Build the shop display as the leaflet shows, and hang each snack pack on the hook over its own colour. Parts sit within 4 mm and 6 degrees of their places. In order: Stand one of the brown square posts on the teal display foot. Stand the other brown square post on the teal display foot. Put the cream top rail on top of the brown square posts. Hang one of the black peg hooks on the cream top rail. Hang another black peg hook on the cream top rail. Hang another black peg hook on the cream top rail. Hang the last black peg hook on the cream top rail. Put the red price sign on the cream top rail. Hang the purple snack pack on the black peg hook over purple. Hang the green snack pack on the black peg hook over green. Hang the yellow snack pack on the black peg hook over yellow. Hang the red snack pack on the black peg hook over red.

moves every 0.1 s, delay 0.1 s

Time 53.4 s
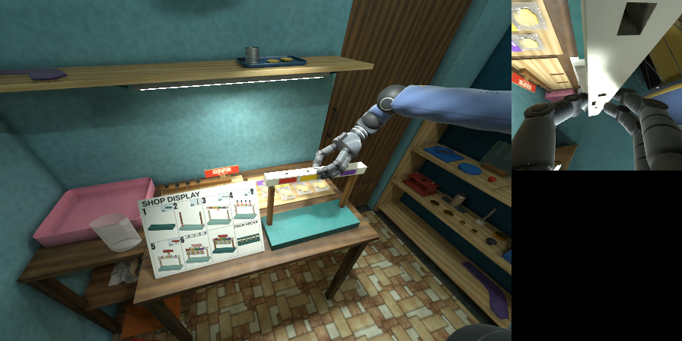C538 R560613395428560466529482406026t500476675i515527678m485523677e669536320 E489537

R499497499
hold
hold
R499498498500500500500
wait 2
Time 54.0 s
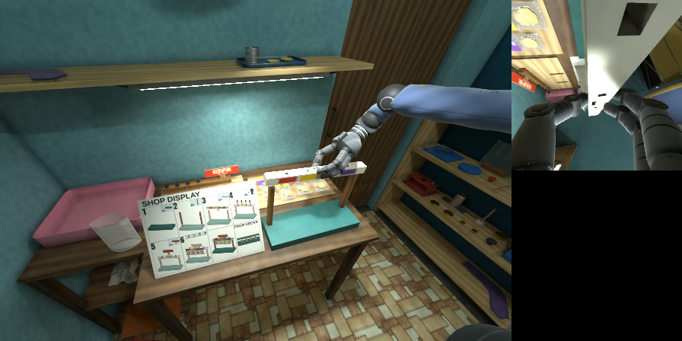C538 R560613395427560466529482406026t500476675i515527678m485523677e669537320 E489537

R499500500500499498500
R499502500499498496500
R498503500499498494500t500525489i500476490m500480492
R499503500
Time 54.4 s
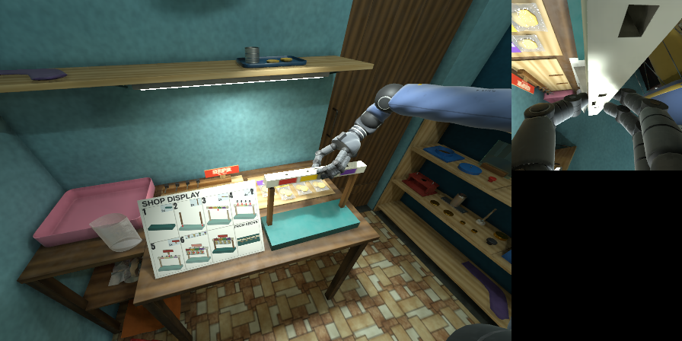C538 R560614396430562464530480407026t500476675i515527678m485523677e666534323 E489537

R499502499
R500502498
R500502498
R499503499
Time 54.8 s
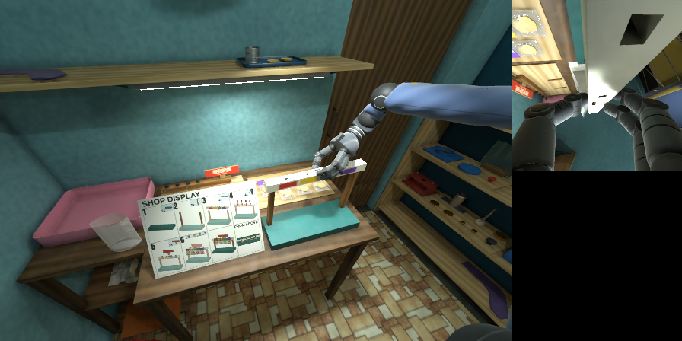C538 R560616396432563464530479407026t500476675i515527678m485523677e666534324 E489537

R499503499
R499503499
R499503498
R499504498
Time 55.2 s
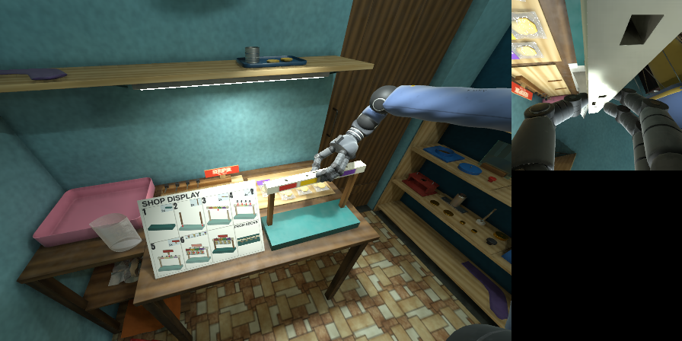C538 R560618396432563463530479407026t500476675i515527678m485523677e666535324 E489537

R499504499
R499504499
R499504499
R499503498
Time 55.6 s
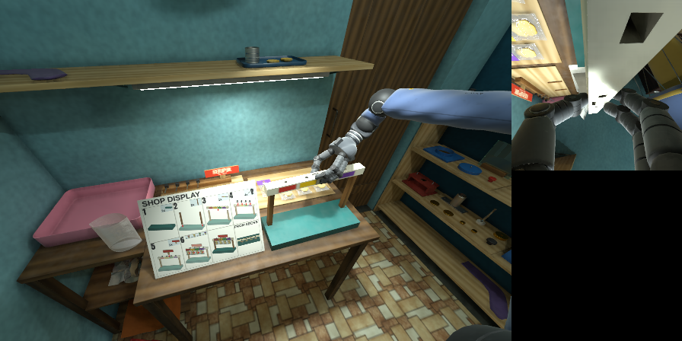C538 R560621396432563463530479407026t500476675i515527678m485523677e666536325 E489537

R499502498
hold
hold
Rt500516494i500484495m500486495
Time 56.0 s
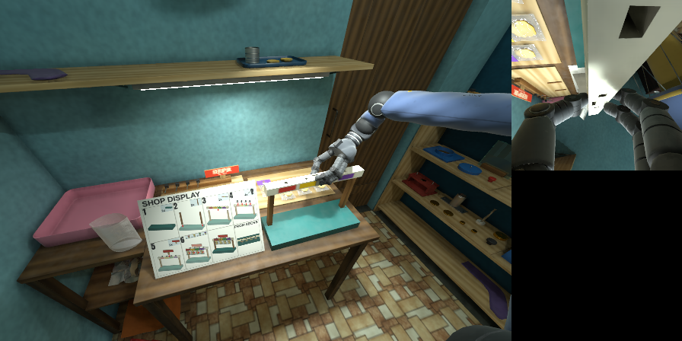C538 R560622396432563463530479407026t500476675i515527678m485523677e666536325 E489537

R499499499t500504499i500496499m500497499
R499497499t500499500i500501500m500501500
R499494499t500498500i500502500m500503500
R499486498t500497500i500503500m500504500e498492500
R498479499t500495500i500504499m500507500
